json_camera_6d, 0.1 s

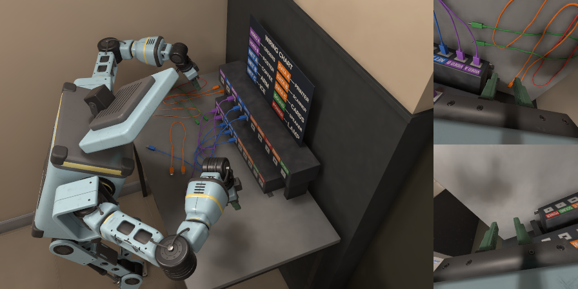R 67 198 1444, 33 60 73, -13 -74 66, 34. L -97 -278 1964, 33 56 76, -46 -61 65, 34. Base. Camera 1388, 1 -68 -74
{"right": {"position": [0.067, 0.198, 1.444], "rotation": [-0.935, 0.312, 0.170, -0.126, -0.739, 0.662], "gripper": 0.034}, "left": {"position": [-0.097, -0.278, 1.964], "rotation": [-0.825, 0.562, -0.060, -0.460, -0.606, 0.649], "gripper": 0.034}, "base": [0.000, 0.000, 0.000]}

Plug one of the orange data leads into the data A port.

{"right": {"position": [0.067, 0.198, 1.444], "rotation": [-0.935, 0.312, 0.170, -0.126, -0.739, 0.662], "gripper": 0.034}, "left": {"position": [-0.115, -0.299, 2.008], "rotation": [-0.808, 0.584, -0.077, -0.482, -0.581, 0.656], "gripper": 0.034}, "base": [0.000, 0.000, 0.000]}
